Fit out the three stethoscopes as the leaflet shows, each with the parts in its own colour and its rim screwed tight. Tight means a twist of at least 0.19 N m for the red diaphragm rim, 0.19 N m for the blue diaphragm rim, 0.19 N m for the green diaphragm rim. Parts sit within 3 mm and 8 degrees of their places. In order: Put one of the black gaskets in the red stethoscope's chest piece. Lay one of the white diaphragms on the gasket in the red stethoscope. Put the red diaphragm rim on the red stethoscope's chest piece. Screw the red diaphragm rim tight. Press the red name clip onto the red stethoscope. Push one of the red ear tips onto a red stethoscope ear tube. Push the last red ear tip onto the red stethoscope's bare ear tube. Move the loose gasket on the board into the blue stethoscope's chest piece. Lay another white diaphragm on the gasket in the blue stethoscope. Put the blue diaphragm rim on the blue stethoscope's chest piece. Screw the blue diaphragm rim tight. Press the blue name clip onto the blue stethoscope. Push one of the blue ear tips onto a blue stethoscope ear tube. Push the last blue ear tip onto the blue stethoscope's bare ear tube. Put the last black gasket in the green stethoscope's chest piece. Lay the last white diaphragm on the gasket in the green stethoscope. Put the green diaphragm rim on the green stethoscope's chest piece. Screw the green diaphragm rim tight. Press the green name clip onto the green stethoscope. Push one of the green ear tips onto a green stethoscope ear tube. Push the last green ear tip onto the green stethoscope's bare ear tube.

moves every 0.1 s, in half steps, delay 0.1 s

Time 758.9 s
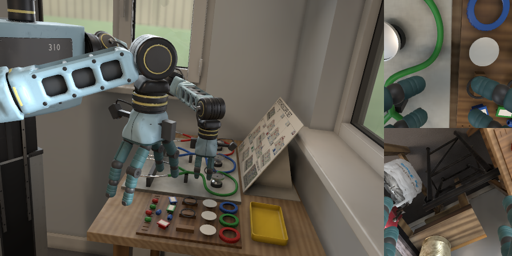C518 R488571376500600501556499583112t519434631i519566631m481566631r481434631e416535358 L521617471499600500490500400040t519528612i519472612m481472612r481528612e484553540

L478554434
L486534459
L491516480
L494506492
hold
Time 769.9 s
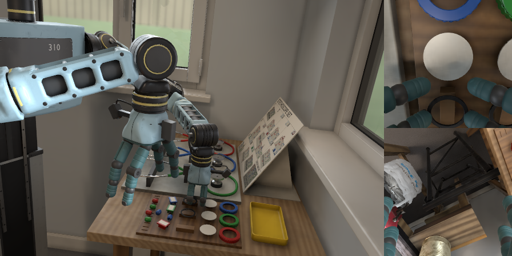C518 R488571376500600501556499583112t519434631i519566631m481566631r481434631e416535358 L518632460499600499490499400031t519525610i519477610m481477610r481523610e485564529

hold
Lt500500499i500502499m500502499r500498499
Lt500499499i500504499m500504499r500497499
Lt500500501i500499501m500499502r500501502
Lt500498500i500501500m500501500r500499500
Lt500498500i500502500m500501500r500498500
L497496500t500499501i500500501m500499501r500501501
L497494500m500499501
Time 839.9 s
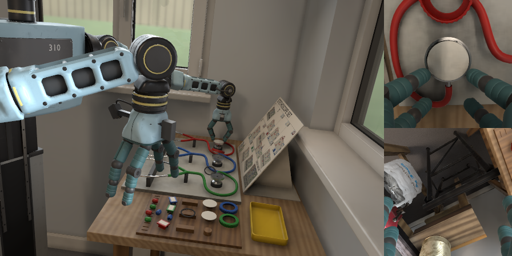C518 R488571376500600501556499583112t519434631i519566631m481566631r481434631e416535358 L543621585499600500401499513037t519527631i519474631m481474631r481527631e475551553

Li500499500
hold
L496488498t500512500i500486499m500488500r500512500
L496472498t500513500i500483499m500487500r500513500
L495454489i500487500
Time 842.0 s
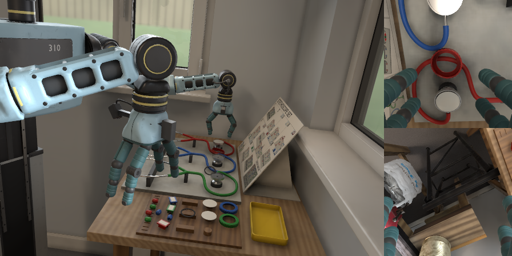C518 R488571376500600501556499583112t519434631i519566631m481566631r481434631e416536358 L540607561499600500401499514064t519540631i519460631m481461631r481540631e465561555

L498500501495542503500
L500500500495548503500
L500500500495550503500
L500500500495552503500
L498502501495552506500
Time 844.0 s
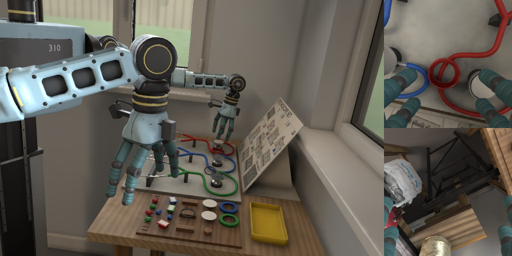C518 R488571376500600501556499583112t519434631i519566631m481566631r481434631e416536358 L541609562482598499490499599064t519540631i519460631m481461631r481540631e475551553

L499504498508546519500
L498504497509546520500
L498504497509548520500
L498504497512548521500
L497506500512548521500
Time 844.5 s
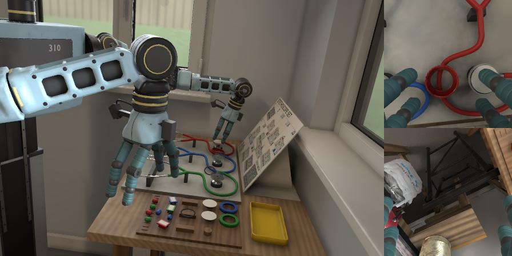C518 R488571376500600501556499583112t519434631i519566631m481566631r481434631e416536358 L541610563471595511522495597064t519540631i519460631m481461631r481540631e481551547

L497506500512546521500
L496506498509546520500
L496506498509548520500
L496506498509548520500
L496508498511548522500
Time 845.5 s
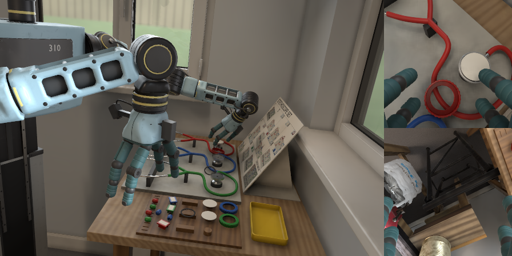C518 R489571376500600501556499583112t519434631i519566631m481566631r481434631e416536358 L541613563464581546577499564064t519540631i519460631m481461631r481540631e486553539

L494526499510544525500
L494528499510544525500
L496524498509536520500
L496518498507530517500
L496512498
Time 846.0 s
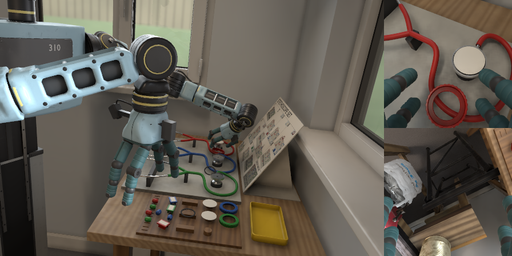C518 R489571376500600501556499583112t519434631i519566631m481566631r481434631e416535358 L541618564467572561592509539064t519540631i519460631m481461631r481540631e486555537

hold
L494500499501504502500
hold
hold
L497498500
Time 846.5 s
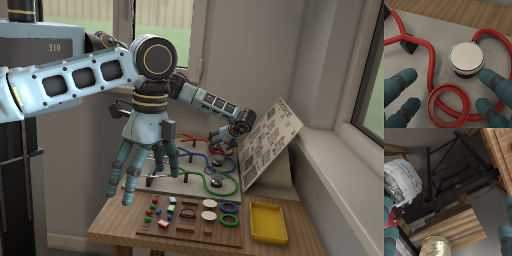C518 R488571376500600501556499583112t519434631i519566631m481566631r481434631e416535358 L541619564469569565594513531064t519540631i519460631m481461631r481540631e486556536

hold
hold
hold
L496504501
L494512502
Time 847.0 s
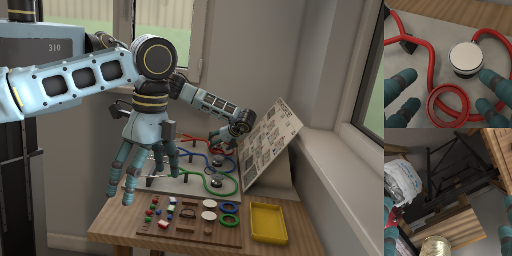C518 R488571376500600501556499583112t519434631i519566631m481566631r481434631e416535358 L541620564469569565594512531064t519540631i519460631m481461631r481540631e486556536

L494518502
L494520502
L494514499
L494508499
hold
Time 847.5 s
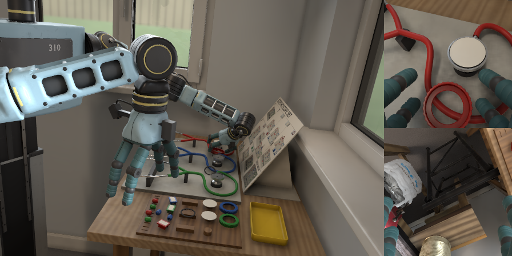C518 R488571376500600501556499583112t519434631i519566631m481566631r481434631e416535358 L541623564469569565594513531064t519540631i519460631m481461631r481540631e486557534

hold
hold
Lt500495500i500505500m500505500r500495500
hold
Lt500495500i500505500r500495500
Li500504500m500503500r500497500
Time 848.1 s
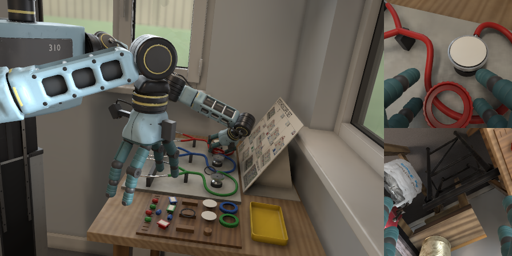C518 R488571376500600501556499583112t519434631i519566631m481566631r481434631e416535358 L541623564469569565594512531056t519536631i519464631m481464631r481536631e486557534

Lt500498500i500504500m500503500r500496500
Lt500498500i500504500m500504500
Lt500498500r500496500
Lt500500501i500499500m500502500r500498500
Lt500501500
Lt500501500
Lm500502499
Lm500503499r500497500
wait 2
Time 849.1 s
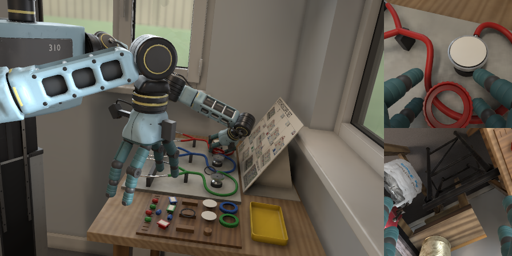C518 R488571376500600501556499583112t519434631i519566631m481566631r481434631e416535358 L541623564469569565594512531051t519534631i519466631m481465631r481535631e486557534

L497492500496500498500r500496499
L496484501492498496500m500503500
L495478503483498490500m500504500
L492472506474498487500
L494470509466498482500r500496500e473454570
L495470511462498480500
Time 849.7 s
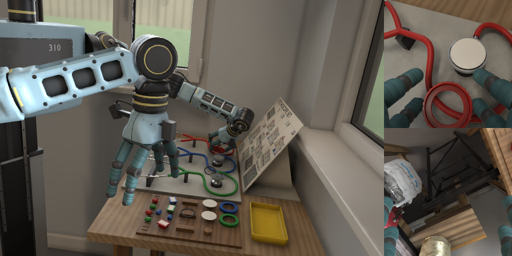C518 R489571376500600501556499583112t519434631i519566631m481566631r481434631e416535358 L541621564472575560594511531051t519534631i519466631m481465631r481534631e484555540

L496476512458496478500m500505500
L499480513456496479500r500495500
L503484515455496478500
L506486515455496478500
L509490516457498477500m500505499
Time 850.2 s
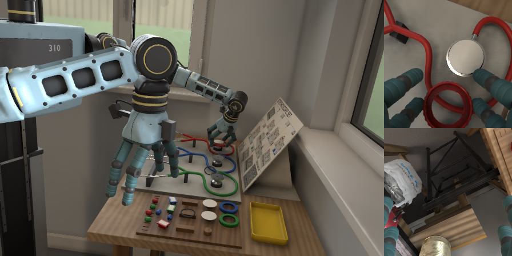C518 R488571376500600501556499583112t519434631i519566631m481566631r481434631e416536358 L541618566482591537595507530051t519534631i519466631m481466631r481534631e478544553

L510496518457496477500
L510498518460496477500m500506499r500495499
L510500518463496479500
L508500514471498483500r500494499
L508498511478498486500
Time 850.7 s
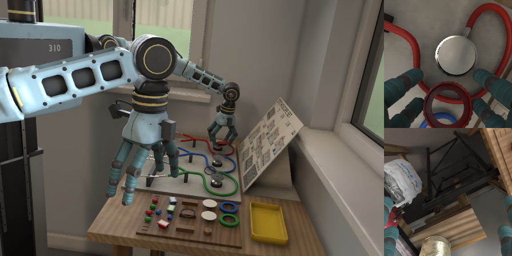C518 R488571376500600501556499583112t519434631i519566631m481566631r481434631e416536358 L544618568495599510595502531051t519534631i519466631m481466631r481534631e474535558

hold
hold
hold
hold
L496498501r500493499
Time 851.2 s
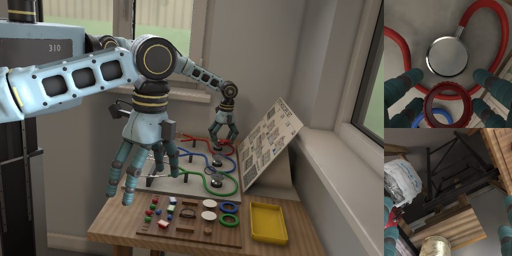C518 R488571376500600501556499583112t519434631i519566631m481566631r481434631e416536358 L545619569501600500595499532051t519534631i519466631m481466631r481534631e474533558

Lm500506499
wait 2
L492498503
L491498509
L489494512m500507500r500493500
L489490512
L490488514
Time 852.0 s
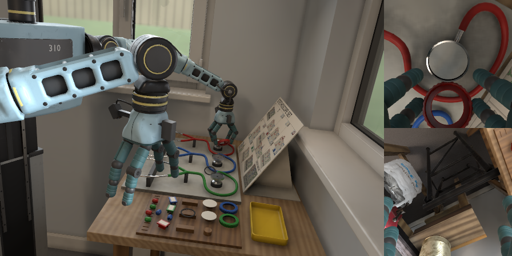C518 R488571376500600501556499583112t519434631i519566631m481566631r481434631e416536358 L545619571501600500595499532051t519534631i519466631m481466631r481534631e474533559

L491488516
L491490519
L489492520m500507499r500493499
L487494519r500495499
L487494519m500504499
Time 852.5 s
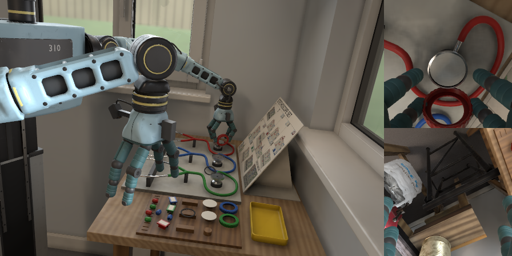C518 R488571376500600501556499583112t519434631i519566631m481566631r481434631e416536358 L544617574501600500595499532051t519534631i519466631m481469631r481531631e474531559

L487496519r500497499
L487500519m500503499
L488502518m500502499r500498499
L489504515
L491504511m500501500r500498500
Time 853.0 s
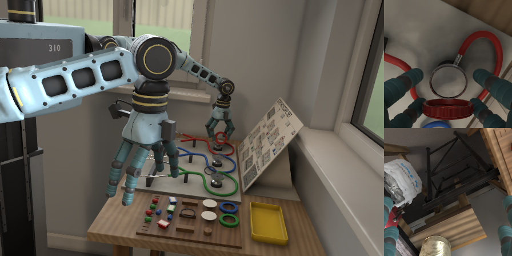C518 R488571376500600501556499583112t519434631i519566631m481566631r481434631e416536358 L542617578501600500595499532051t519534631i519466631m481469631r481531631e473530559

L491504509r500499500
Lm500501500
Lm500501500
Lr500499500
Lm500501500r500501500
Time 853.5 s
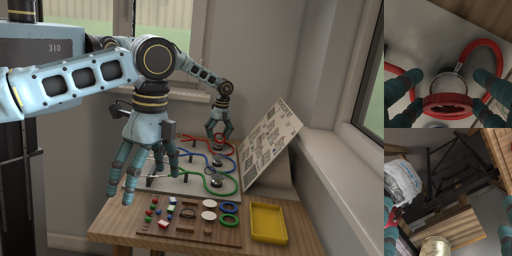C518 R488571376500600501556499583112t519434631i519566631m481566631r481434631e416536358 L542618580501600500595499532051t519534631i519466631m481468631r481532631e473530559

Lm500499500
hold
L497498500
Lm500499500r500501500
hold
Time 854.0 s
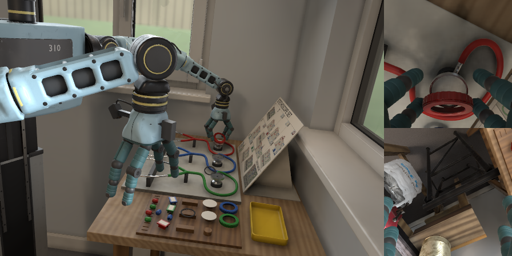C518 R488571376500600501556499583112t519434631i519566631m481566631r481434631e416536358 L542618580501600500595499532051t519534631i519466631m481467631r481533631e473530559

hold
hold
hold
hold
hold
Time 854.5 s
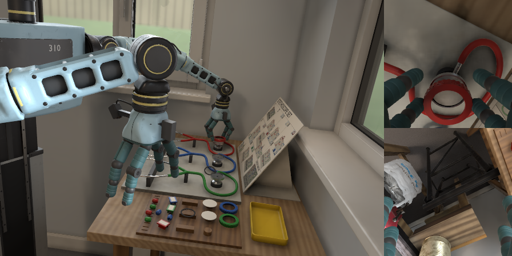C518 R488571376500600501556499583112t519434631i519566631m481566631r481434631e416536358 L542618580501600500595499532051t519534631i519466631m481467631r481533631e473531559

L496502501
L496506501
L494510502
L493512505
L493512505
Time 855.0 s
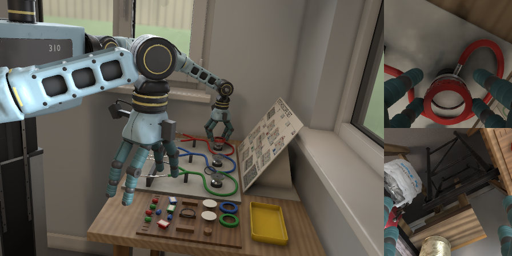C518 R488571376500600501556499583112t519434631i519566631m481566631r481434631e416536358 L542619580501600500595499532051t519534631i519466631m481467631r481533631e473532559

L493512505
L495510503
L497506502
L496504501500500500500
hold
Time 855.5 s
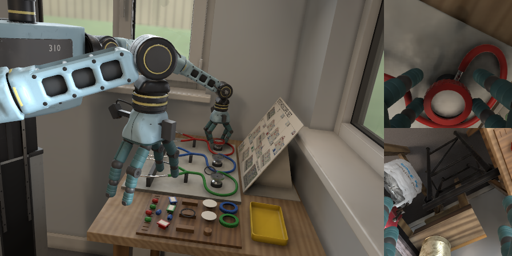C518 R488571376500600501556499583112t519434631i519566631m481566631r481434631e416536358 L541622581501600500595499532051t519534631i519466631m481467631r481533631e473534559

hold
hold
hold
Lt500504500i500496500m500496500r500504500
hold
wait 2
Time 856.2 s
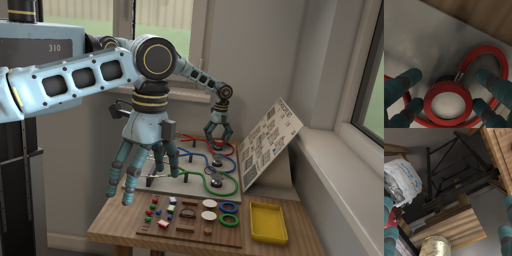C518 R488571376500600501556499583112t519434631i519566631m481566631r481434631e416536358 L541622581501600500595499532056t519536631i519464631m481464631r481536631e474535559

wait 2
L498496494
L501496487
L502498482
L503498476
L502498479
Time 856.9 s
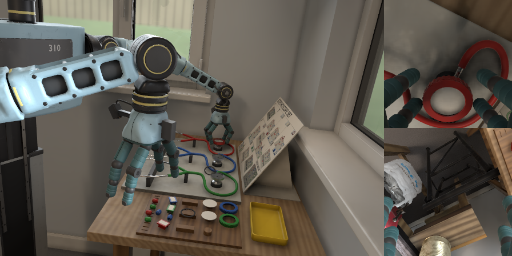C518 R488571376500600501556499583112t519434631i519566631m481566631r481434631e416536358 L542622579501600500595499532059t519538631i519463631m481463631r481537631e474535559

hold
hold
hold
hold
Lt500494500i500506500m500506500r500494500
L496496498t500499500i500502500m500502500r500498500
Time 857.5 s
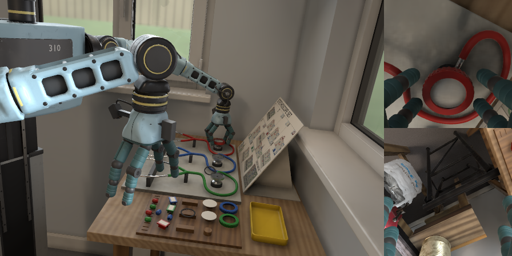C518 R488571376500600501556499583112t519434631i519566631m481566631r481434631e416536358 L543622577501600500595499532059t519537631i519463631m481463631r481537631e474535558

Lt500495500i500508500m500508500r500492500
Lt500495500i500505500m500505500r500495500
Li500505500m500505500
Lt500495500i500505500m500505500r500495500
Lt500499500i500501500m500501500r500499500
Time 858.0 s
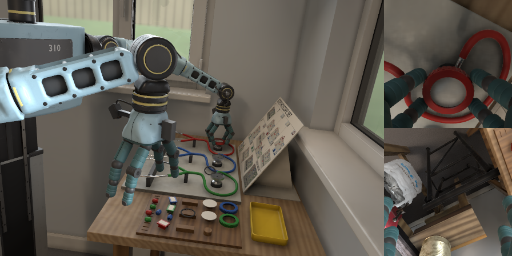C518 R488571376500600501556499583112t519434631i519566631m481566631r481434631e416536358 L543622577501600500595499532043t519530631i519470631m481470631r481530631e474535559

Lt500496499i500506499m500506499r500494499
Lt500493499i500511498m500511498r500489498
Lt500493498i500512497m500512497r500488497
Li500511498
Lr500489498
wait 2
L497496500500504500500
L497498500500524500500
L497496500500550500500
L496496501500586500500
L496496501500614500500
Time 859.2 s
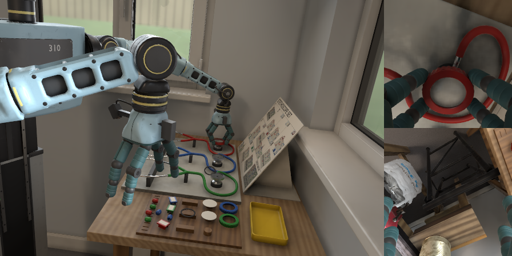C518 R488571376500600501556499583112t519434631i519566631m481566631r481434631e416536358 L543622577500600500599500517041t519528630i519472631m481472631r481529631e474535558

L494496499499634498500
L496496498499642498500
L496496498499646498500
L496496498500648500500
L494496499500648500500
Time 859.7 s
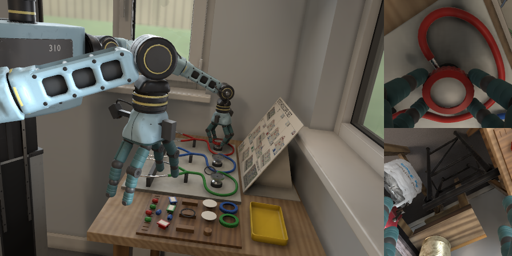C518 R488571377500600501556499583112t519434631i519566631m481566631r481434631e416536358 L543622577500600499574499433041t519528630i519472631m481472631r481529631e474535558

L496496501500650500500
L496496501499650498500
L496496501499648498500
L496496501499648498500
L494496499500646500500
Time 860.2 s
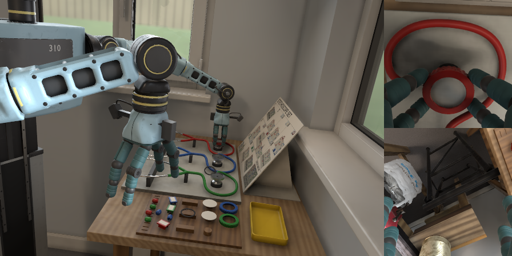C518 R488571376500600501556499583112t519434631i519566631m481566631r481434631e416536358 L543622576499600499483499401041t519529630i519472631m481472631r481529631e474535558

L494494499500640500500
L494494499500624500500
L494494499500588500500
hold
hold
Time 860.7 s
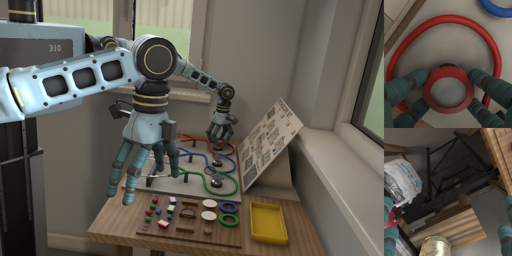C518 R489571376500600501556499583112t519434631i519566631m481566631r481434631e416536358 L542622576499600500417499445041t519529630i519472631m481472631r481529631e474535558

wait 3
Lt500496499i500508498m500507498r500491498
Lt500499500i500503500m500503500r500497500
Lt500501500i500499500m500499500r500501500
Lt500503500i500497500m500497500r500503500
L496496501t500504500i500496500m500496500r500505500
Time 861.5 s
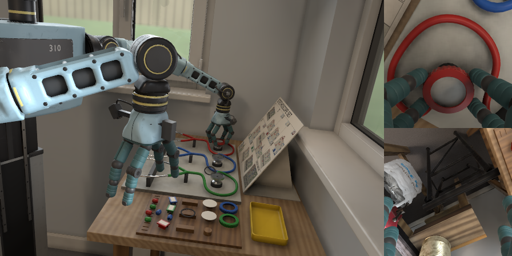C518 R489571376500600501556499583112t519434631i519566631m481566631r481434631e416536358 L542622576499600500414499449043t519530631i519470631m481471631r481530631e474535558

Lr500504500
Li500497500m500497500
Lt500501500
L496498498t500501500i500498500m500498500
L495492496500492500500
